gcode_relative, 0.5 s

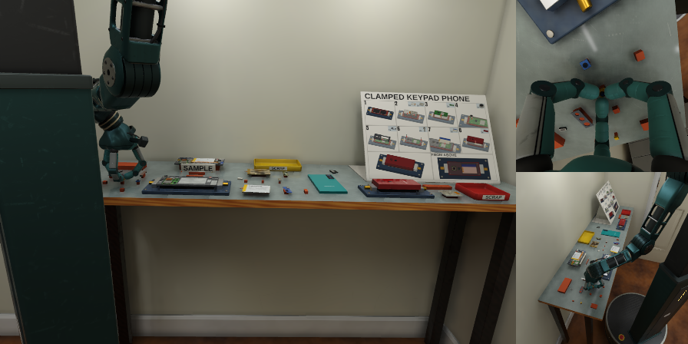R 117 356 11, 0 0 -100, -99 14 0, 10, tips 0 -13 136, 11 7 136, -11 6 136. Base. Camera -186 -543 296, 65 71 -28, 75 -67 3

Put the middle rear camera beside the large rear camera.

G91 G1 X19.0 Y-17.2 Z29.0 A0.1 B0.0 C-0.5 S0.0
